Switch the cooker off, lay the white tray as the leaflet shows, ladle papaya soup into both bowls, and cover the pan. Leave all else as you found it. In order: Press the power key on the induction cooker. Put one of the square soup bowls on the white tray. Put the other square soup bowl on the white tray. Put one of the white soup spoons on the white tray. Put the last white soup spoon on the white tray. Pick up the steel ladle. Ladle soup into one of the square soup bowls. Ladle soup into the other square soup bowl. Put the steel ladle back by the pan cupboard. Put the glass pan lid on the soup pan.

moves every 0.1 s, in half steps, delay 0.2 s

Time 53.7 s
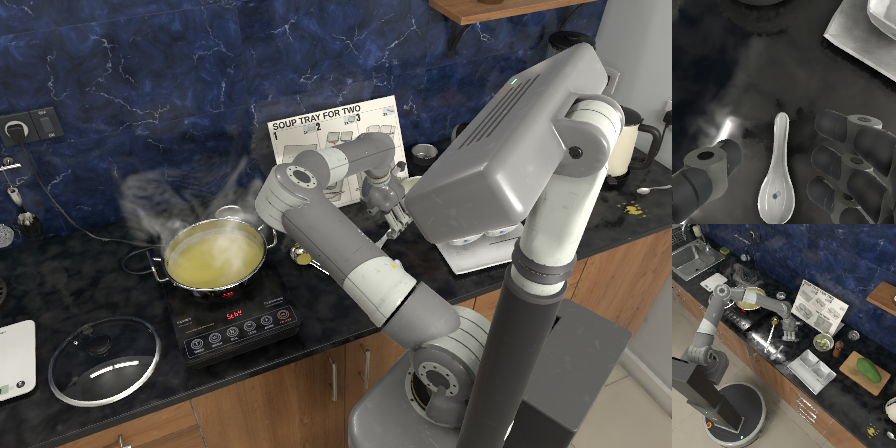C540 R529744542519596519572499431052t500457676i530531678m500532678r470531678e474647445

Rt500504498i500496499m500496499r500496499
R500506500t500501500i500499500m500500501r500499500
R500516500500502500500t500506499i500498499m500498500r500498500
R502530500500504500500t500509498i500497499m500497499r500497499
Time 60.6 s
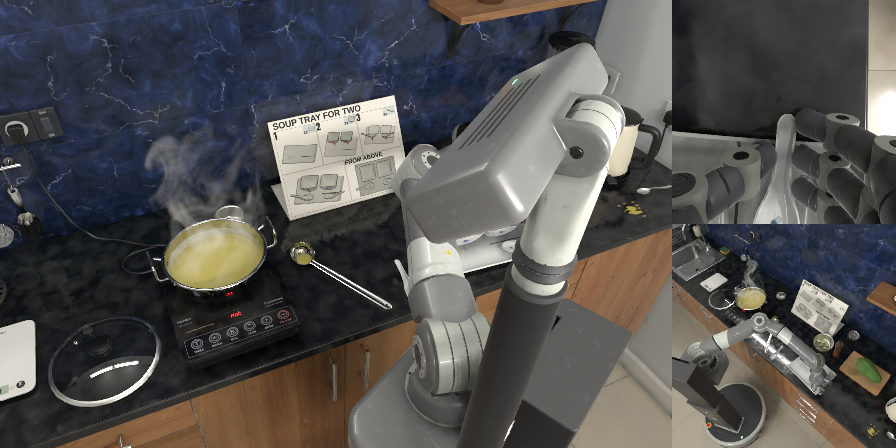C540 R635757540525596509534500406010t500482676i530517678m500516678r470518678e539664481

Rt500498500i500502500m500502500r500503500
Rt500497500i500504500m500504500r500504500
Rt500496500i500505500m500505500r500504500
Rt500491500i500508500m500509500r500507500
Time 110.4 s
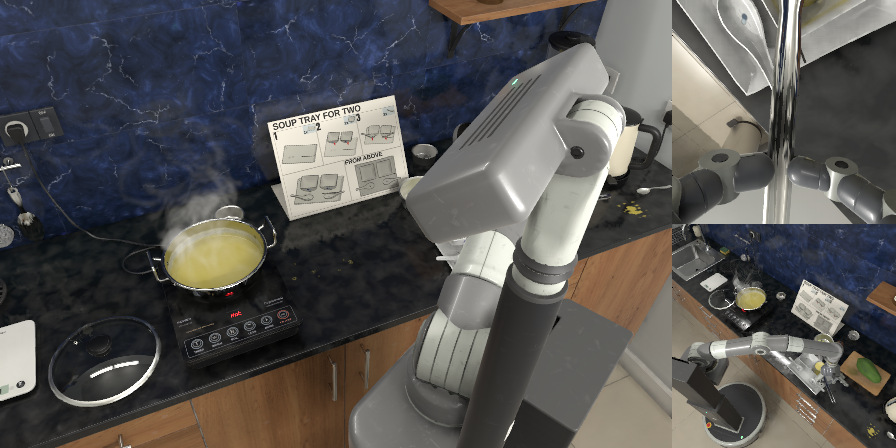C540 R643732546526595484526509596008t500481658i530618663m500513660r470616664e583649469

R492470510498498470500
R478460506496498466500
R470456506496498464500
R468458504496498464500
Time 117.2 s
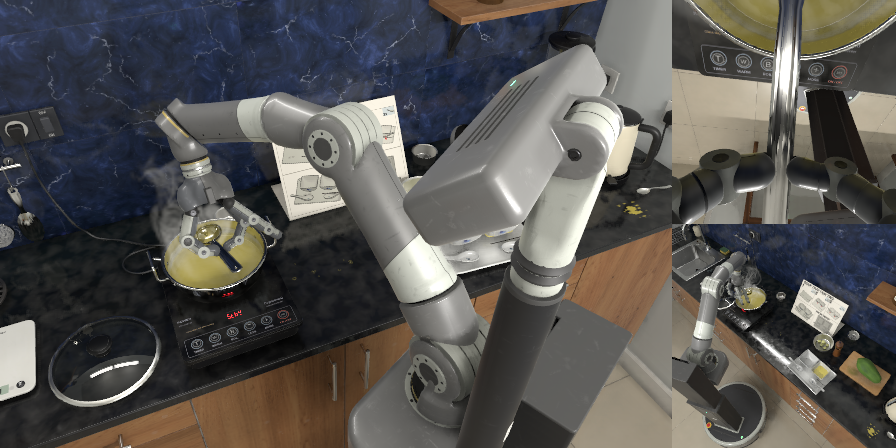C540 R432699463523589461588498548007t500481658i530618663m500512659r470616664e498611436

R476552520482500484500
R480552522482498484500
R482548518484498488500
R484544516488500490500
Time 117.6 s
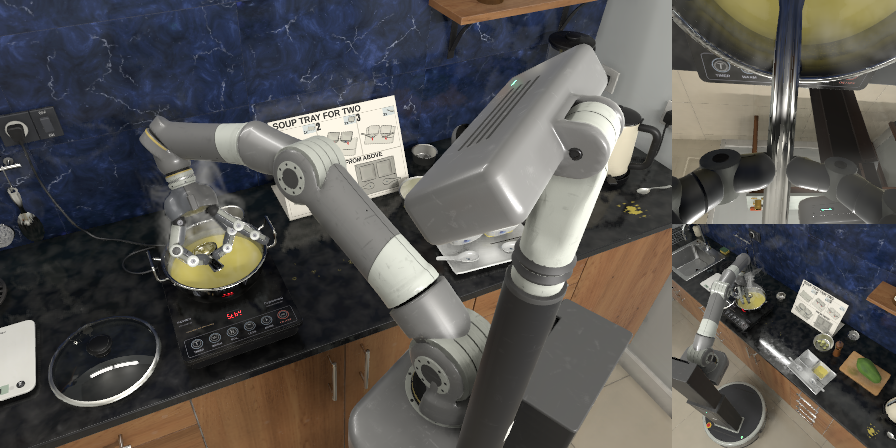C540 R425709467534580450588493547007t500481658i530618663m500512659r470616664e483632445

R490536512
R492532508
R498522508502500502500
R498518510506500504500
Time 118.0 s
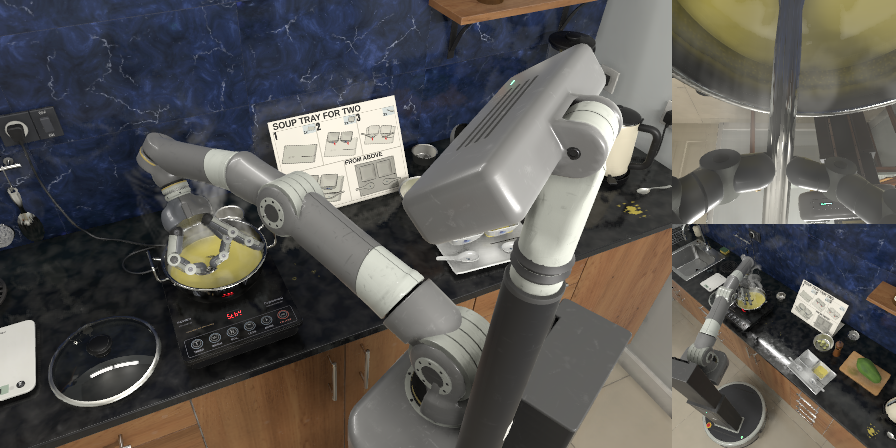C540 R422718469538574444587491548007t500481658i530618663m500512659r470616664e474653448

R498514510508500506500
R496512508510500508500
R494510508512500508500
R494508510512500508500
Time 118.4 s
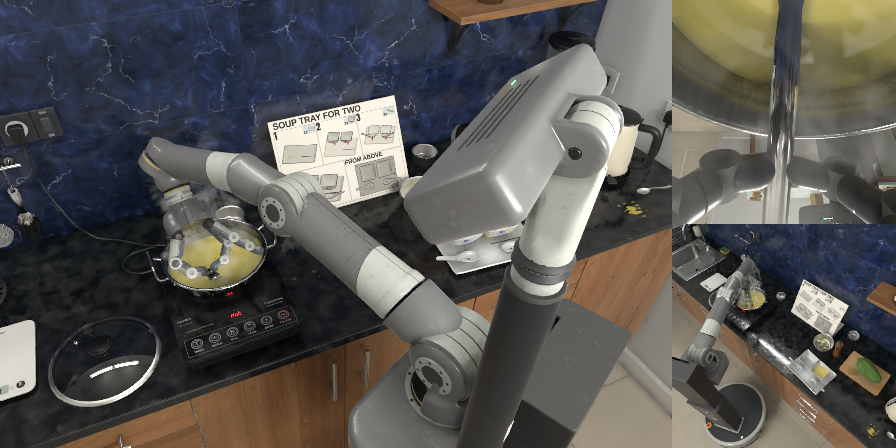C540 R422722471536577447587491548007t500481658i530618663m500512659r470616664e474654449

R496502508510500510500
R500494506508500510500
R504482502506502510500
R506474500506502508500
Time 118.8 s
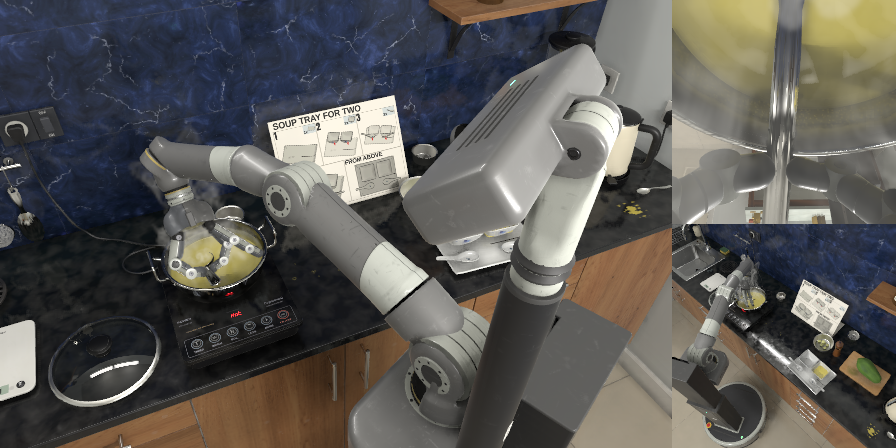C540 R421724473531583453588494548007t500481658i530618663m500512659r470616664e477648449

R508468498506500508500
R508466496504500510500
R510468494506500510500
R514470492508502510500
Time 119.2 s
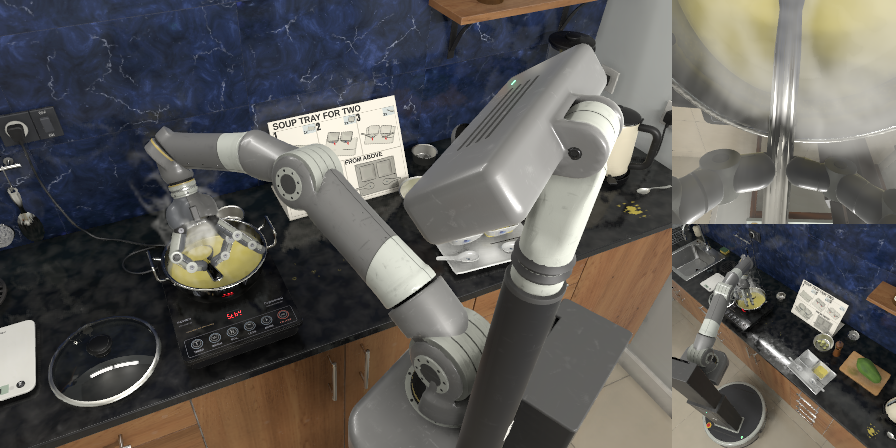C540 R422718473526586456588497547007t500481658i530618663m500512659r470616664e482638448

R516470486510502512500e546434486
R518472484510500512500
R520474484512500512500
R518476484512500514500
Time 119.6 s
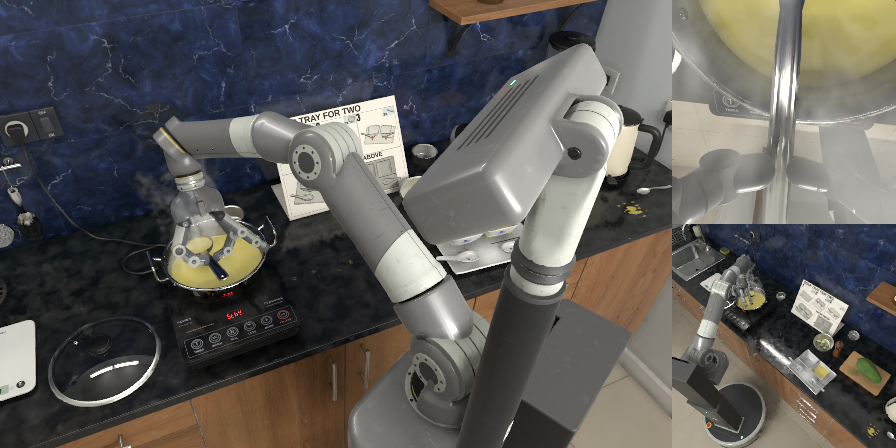C540 R425712470518590461589502546007t500481658i530618663m500512659r470616664e490625446

R518476484512500514500
R516478486510502512500
R512484490508502508500
R508490494506500504500
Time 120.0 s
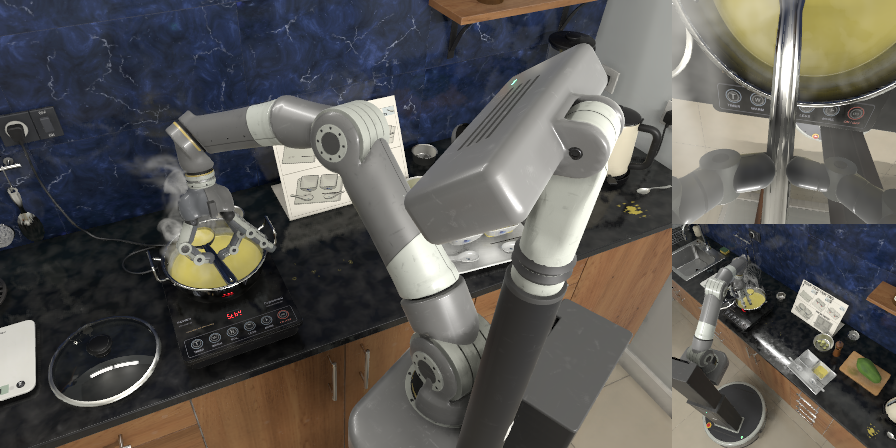C540 R428708467509595469588507546007t500481658i530618663m500512659r470616664e500612440

hold
R500496500
hold
hold
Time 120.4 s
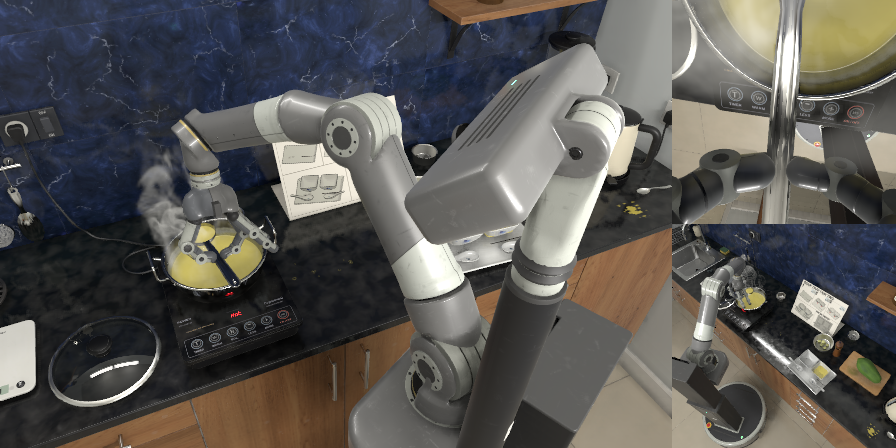C540 R430706466506596471588508546007t500481658i530618663m500512659r470616664e504607436

hold
R500498500502500502500
hold
hold
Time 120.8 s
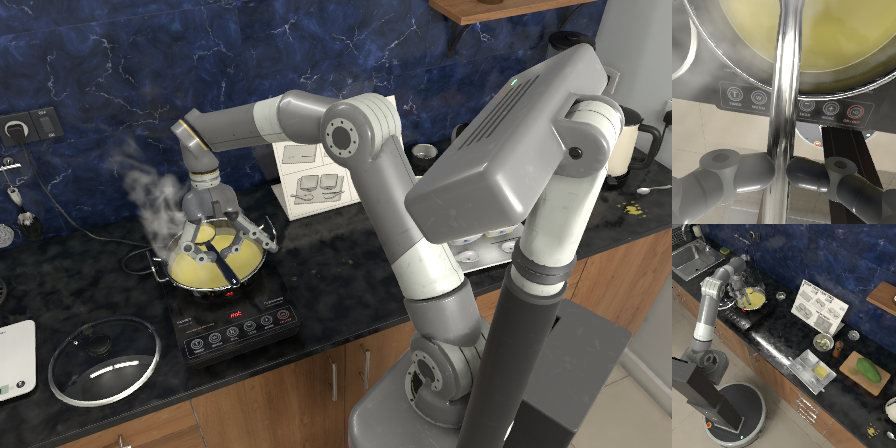C540 R430706466506596471588508546007t500481658i530618663m500512659r470616664e504607436

hold
hold
R504498500
R508496500
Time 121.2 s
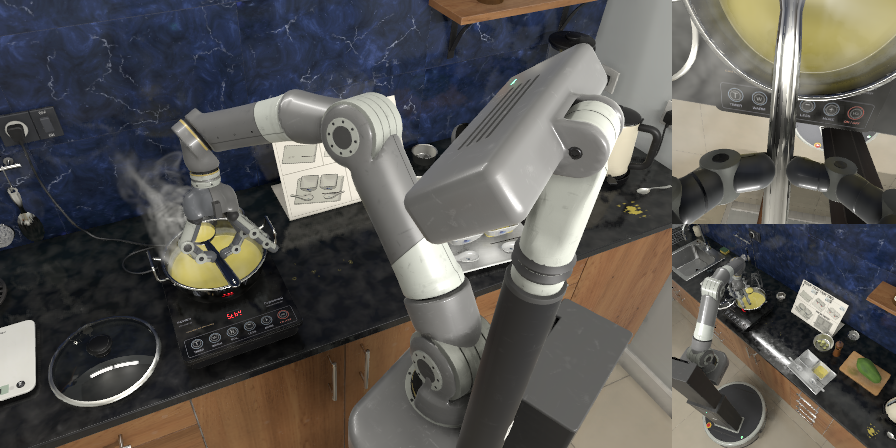C540 R430706466506596472588508546007t500481658i530618663m500512659r470616664e505607436

R512494502
R518492502
R526490504
R530486504
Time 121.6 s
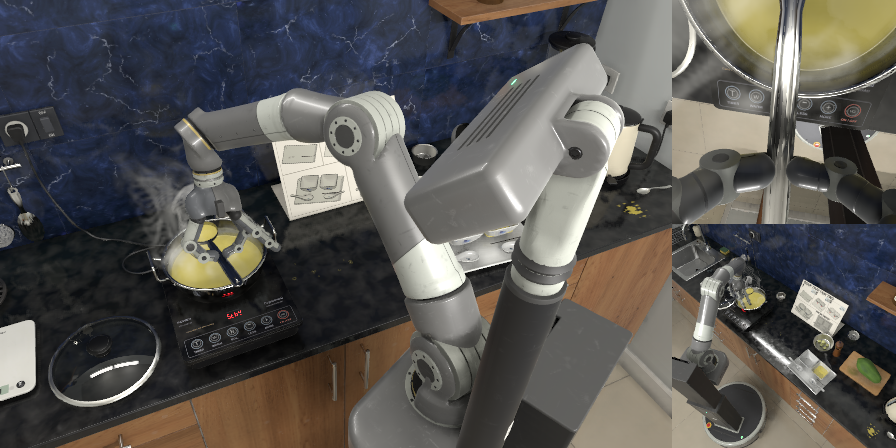C540 R432705466506596472588508546007t500481658i530618663m500512659r470616664e506606435

R534486504
R534486504
R540488506500498500500
R544488510
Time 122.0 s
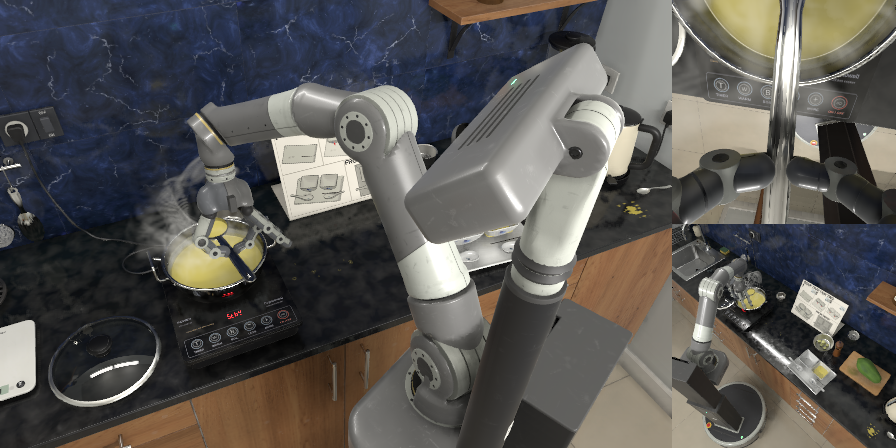C540 R438703467505596472588509546007t500481658i530618663m500512659r470616664e510603433

R552490512500496500500
R560490516500494500500
R572494523500490500500
R580496527500488498500
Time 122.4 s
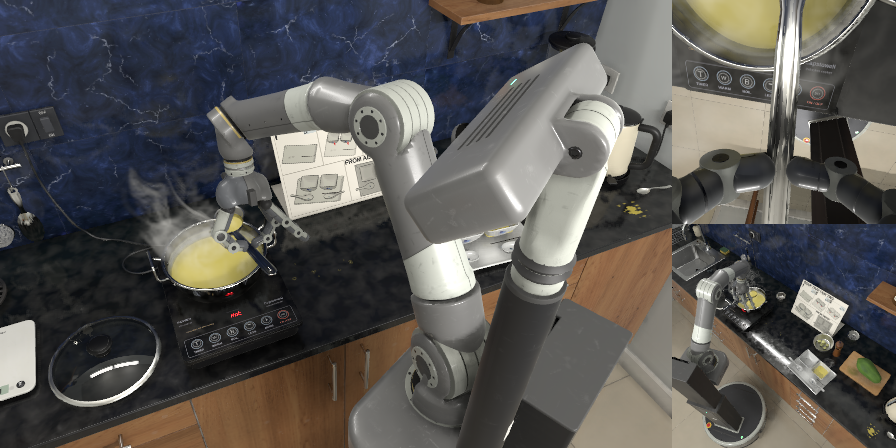C540 R449701470506596472587509548007t500481658i530618663m500512659r470616664e515599431

R588496533500488498500e538488496
R594498535500486500500
R598500537500484500500
R596500537502484500500
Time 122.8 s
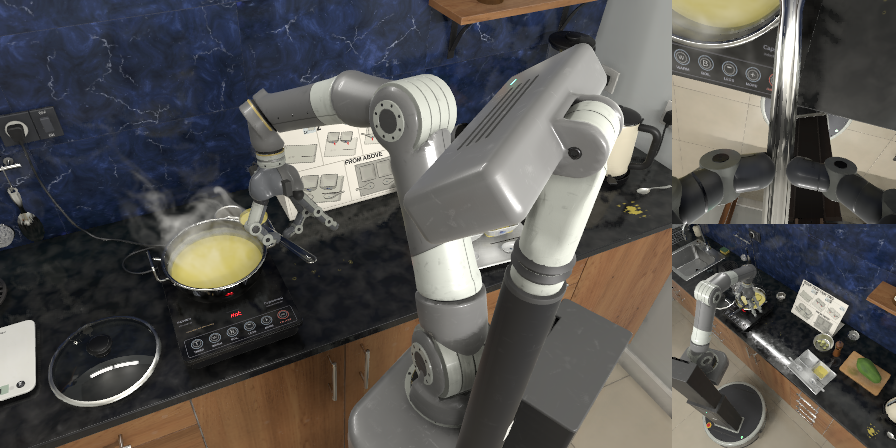C540 R467700476509596472582509556007t500481658i530618663m500512659r470616664e523596429

R594502537502486498500
R596504537500488498500
R598506539500488500500
R598508539502488500500
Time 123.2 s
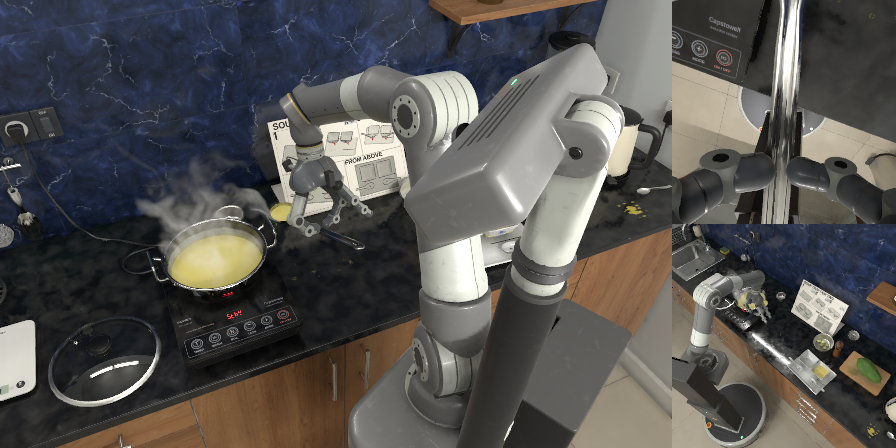C540 R488700484512596474575509565007t500481658i530618663m500512659r470616664e530594427

R596510537502488498500
R596512537500490498500
R596514537500490500500e530506514
R598514537502490500500
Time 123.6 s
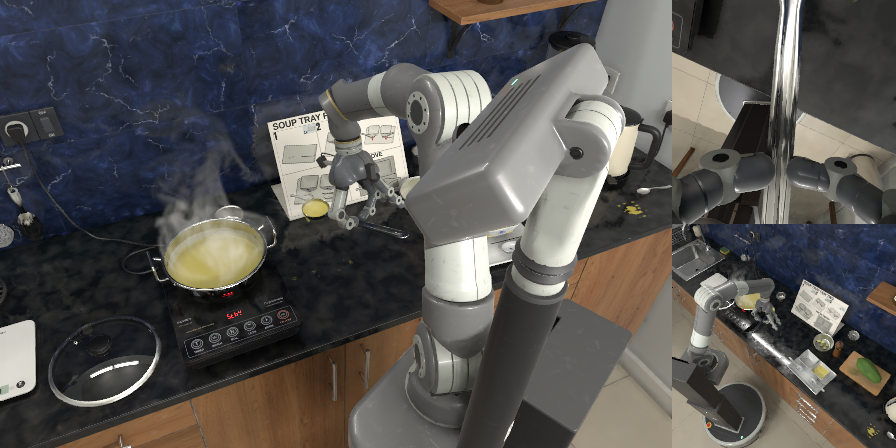C540 R510703493514596475569509572007t500481658i530618663m500512659r470616664e535594428

R598512537502490500500
R596512537502490500500
R594514537502490500500
R596514539502490500500
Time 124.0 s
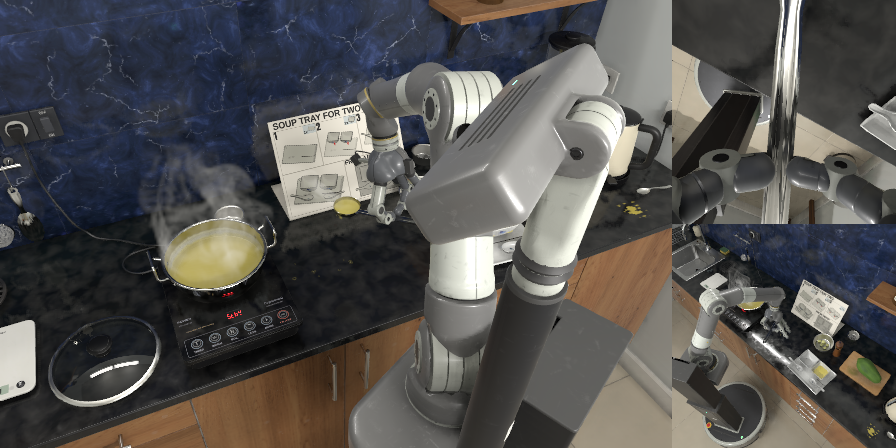C540 R531706501516596476563509577007t500481658i530618663m500512659r470616664e541595432

R596514539500490498500
R596514537500488498500
R594514537502488500500e536518524
R594512537502490500500e540520526
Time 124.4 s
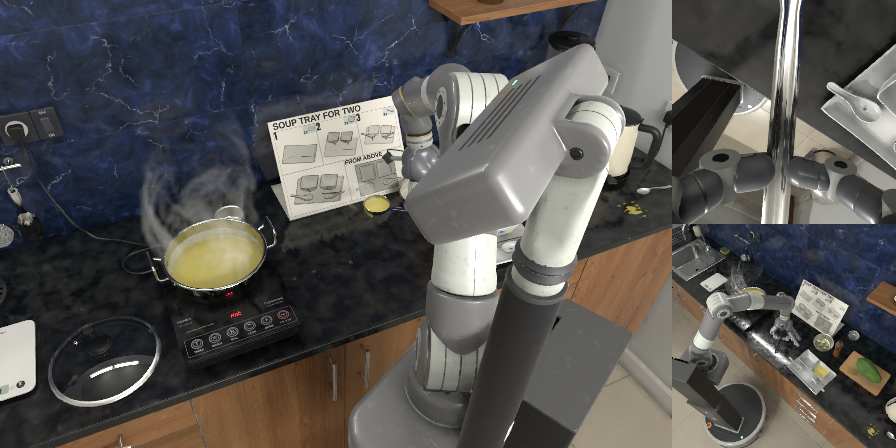C540 R553709510518596477557509582007t500481658i530618663m500512659r470616664e547598437

R596514539502490500500
R594514539502490500500
R594514539502490500500
R594512539502490500500
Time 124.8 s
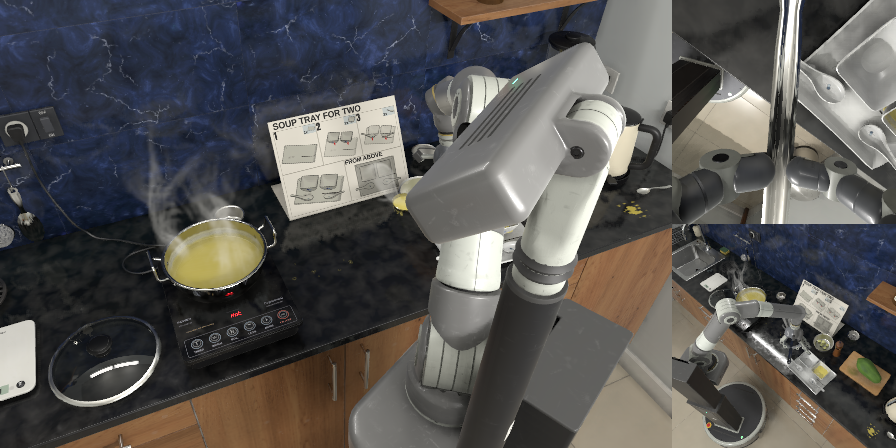C540 R574713518520596478550509586007t500481658i530618663m500512659r470616664e554603443

R594514539502490500500
R594514539502490500500
R592514537502490500500
R590514537502490500500e544544526
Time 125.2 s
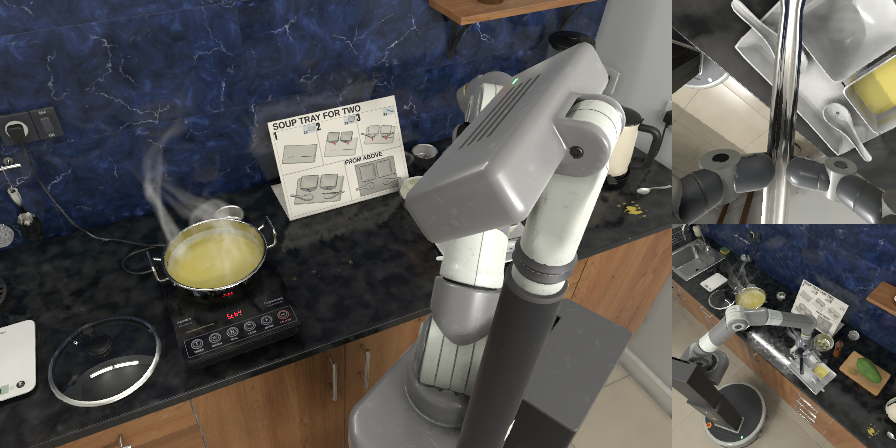C540 R594716527521596480543509590007t500481658i530618663m500512659r470616664e562611451

R586518537502490500500e544548526
R582520535502490500500e538550526
R576522531502490500500e534550524
R572524527502492500500e534552522
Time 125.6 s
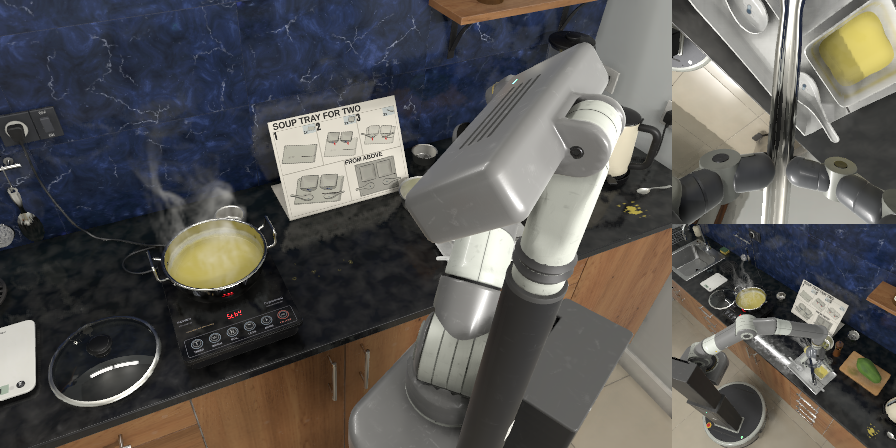C540 R612719534522596481537510592007t500481658i530618663m500512659r470616664e571621457

R568526525502492498500e532554520
R566528525502494498500e532558520
R562530522502494500500
R560530522502492500500
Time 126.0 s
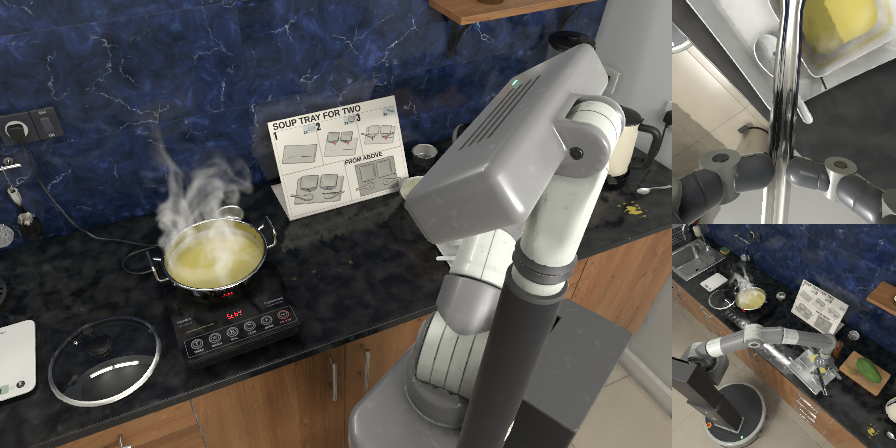C540 R628725541524596483531509595007t500481658i530618663m500512659r470616664e578634463

R556528520502494498500
R550520518502494494500
R530504514500496486500
R510486512498496478500
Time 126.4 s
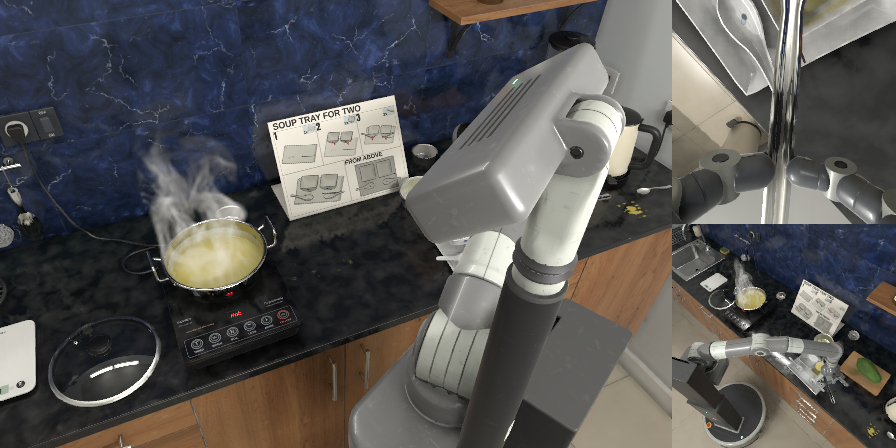C540 R642731546525596484527509596007t500481658i530618663m500512660r470616664e584649468

R490470510498496472500
R478460508496498466500
R474456504496498464500
R468460506496498464500
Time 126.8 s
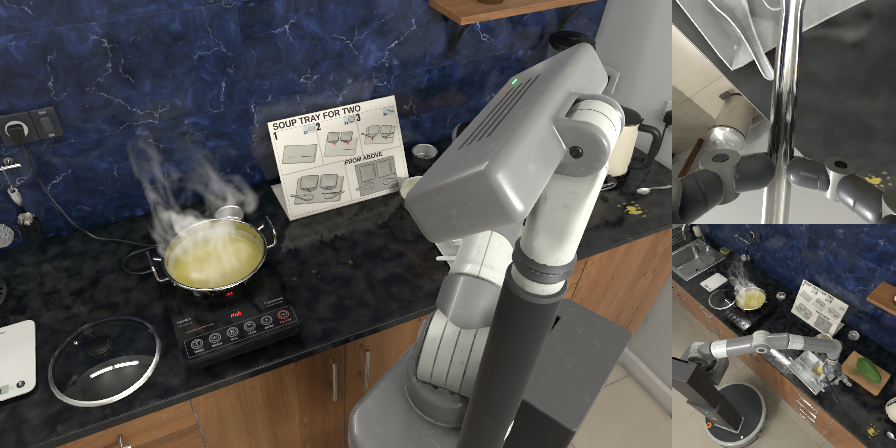C540 R645729549542589484525506597007t500481658i530618663m500512660r470616664e580650470

R466462506496500464500
R464464506494500464500
R462466506494498464500
R460470506494498464500
